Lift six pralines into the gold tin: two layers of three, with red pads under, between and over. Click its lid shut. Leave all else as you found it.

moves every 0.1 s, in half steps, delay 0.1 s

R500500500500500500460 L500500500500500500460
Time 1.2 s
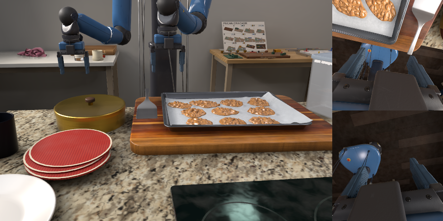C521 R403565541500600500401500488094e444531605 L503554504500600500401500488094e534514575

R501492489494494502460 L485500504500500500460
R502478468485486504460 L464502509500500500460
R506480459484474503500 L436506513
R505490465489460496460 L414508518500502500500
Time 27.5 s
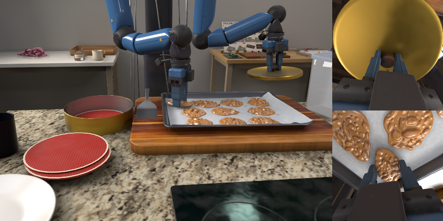C521 R514575482501600500461500408051e460527541 L620563549510599498402509484031e542531571

R434446495500496500500
R407468490500494500500
R389492490501492502500
R383502489500490503500
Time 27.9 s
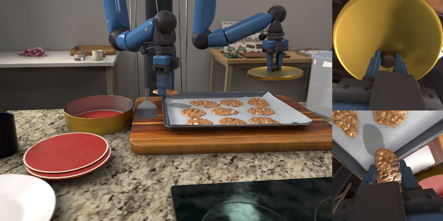C521 R495568481501600500465500406051e452529545 L620563550510599498402509484031e542531571

R383502489498490501500
R385502488500490500500
R385502488501492502500
R383502489500492503500 L500500500
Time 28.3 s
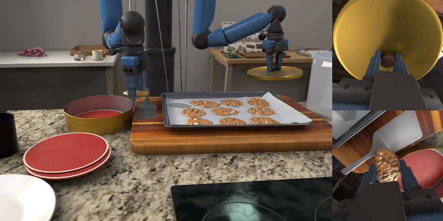C521 R473568479501600500471500404051e446531550 L620563550510599498402509484031e542531571

R383502489500490503500
R387502488498490501500
R394502490498492501500
R417502493500494503500
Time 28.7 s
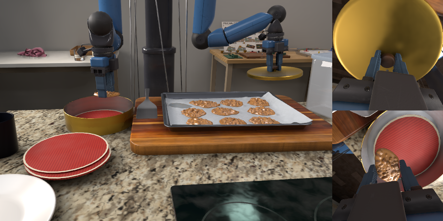C521 R448568476501600500478500402051e443531553 L620563549510599498402509484031e542531572

R441500494500496503500
R469500497
hold
hold
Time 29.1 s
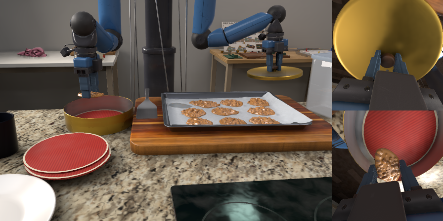C521 R437569475500600499480499402051e442531553 L620563549510599498402509484031e542531572

hold
R496526498
R495554497
R496566498
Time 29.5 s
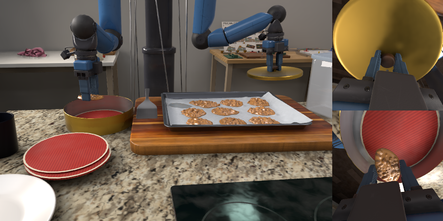C521 R437574475500600500480500402051e442531554 L620563550510599498402509484031e542531572

R499566498
R500552500
R501534502500500500509
R501516502
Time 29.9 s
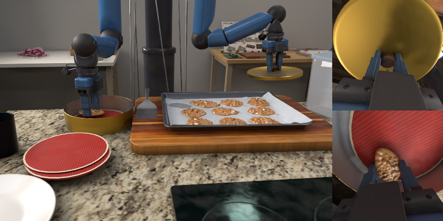C521 R437586475500600500480500402051e442531555 L620563549510599498402509484031e542531572

hold
hold
hold
hold
hold
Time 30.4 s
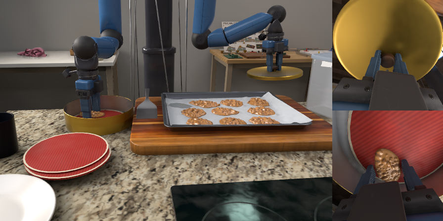C521 R437587475500600500480500402060e442531555 L620563549510599498402509484031e542531572

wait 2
R499470498
R500440500500500500529
R510420500500496500500
R529416497500490500500
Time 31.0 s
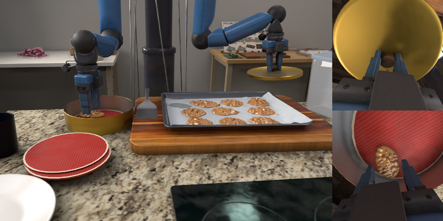C521 R437578475500600500481500402061e442531554 L620563549510599498402509484031e542531572

R566442493500480500500
R603476491500470500500
R621496487502464499500
R624502487502462499500
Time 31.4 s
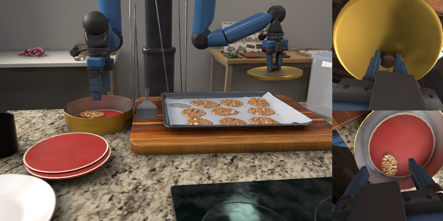C521 R450568474500600499495499400089e443531551 L620563550510599498402509484031e542531572

R624502487500462500500
R624502487500462500500
R622502488500462497500
R622502488500464497500
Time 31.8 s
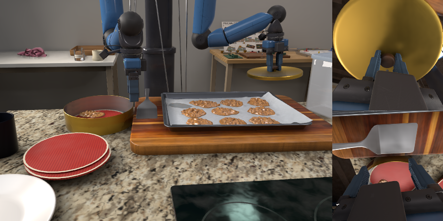C521 R481568470499600500527500404089e451529540 L620563549510599498402509484031e542531572

R624502487499464498500
R624502487499462498500
R621500487502462499500
R612500489502466499500
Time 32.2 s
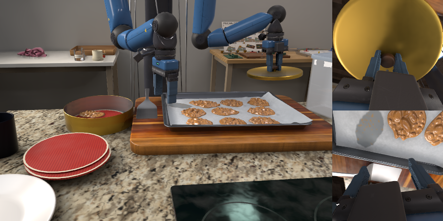C521 R508569467500600500553500415089e464523530 L620563549510599498402509484031e542531572

R591500491499474498500
R562500494499480498500
R532500498
hold
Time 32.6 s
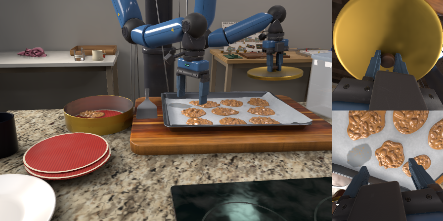C521 R525569465499600500568500426089e473519525 L620563549510600498402509484031e542531572

hold
hold
R500524497500500500497
R503548495
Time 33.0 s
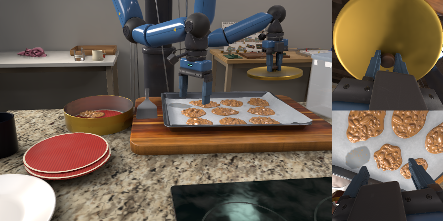C521 R525569466500600500568500426089e473519525 L620563550510599498402509484031e542531572

R502550496
R500540497
R498526501
R498512501499500498497
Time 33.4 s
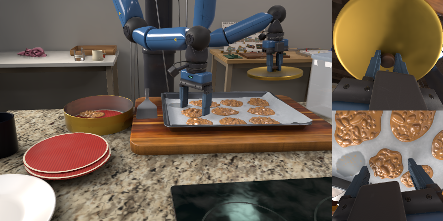C521 R526580465500600500568500426086e473518525 L620563549510599498402509484031e542531572

hold
R498504501500500500497
R500504500
R500502500500500500497
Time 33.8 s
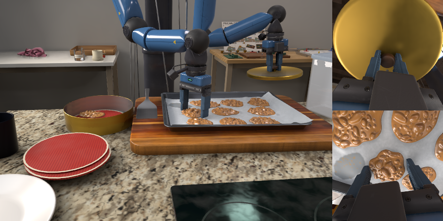C521 R526580465500600500568500426080e473518525 L620563550510599498402509484031e542531572

R500502500
R500502500500500500497
hold
R498502501500500500497
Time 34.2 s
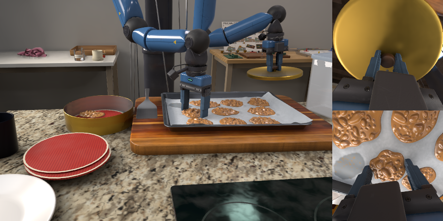C521 R526580465500600500568500426075e473518525 L620563550510599498402509484031e542531572

hold
R500502500500500500497
R500502500500500500497
R500502500500500500497
R498488501500500500497
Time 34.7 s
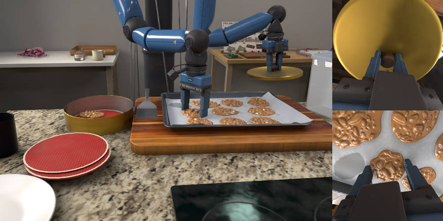C521 R526580465500600500568500426072e473518525 L620563550510599498402509484031e542531572

R498462501500500500497
R480444501500504500500
R450440502500514500500
R419456504500522500500
